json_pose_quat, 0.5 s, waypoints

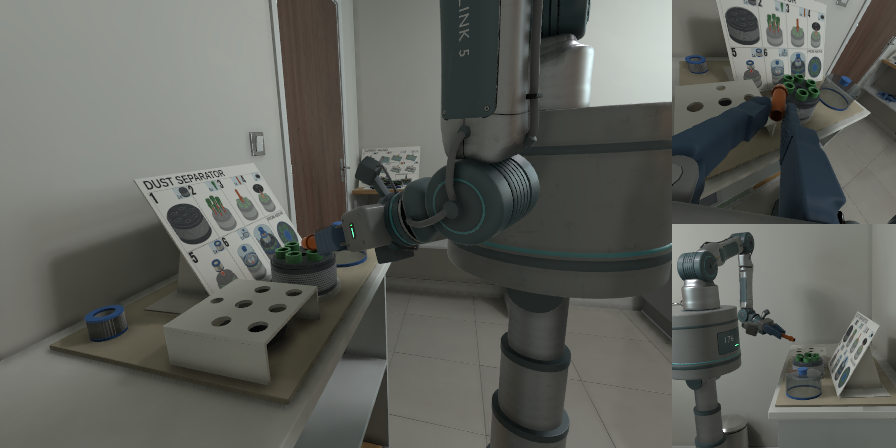R 225 329 1032, 90 -23 -36, -27 -96 -5, 18. Base. Camera -93 702 1177, 63 -74 -23, -77 -64 -6
{"arm": {"position": [0.225, 0.329, 1.032], "rotation": [0.056, 0.816, -0.124, 0.561], "gripper": 0.018}, "base": [0.000, 0.000, 0.000]}

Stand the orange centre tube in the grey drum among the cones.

{"arm": {"position": [0.182, 0.323, 0.916], "rotation": [-0.099, 0.780, 0.126, 0.605], "gripper": 0.012}}
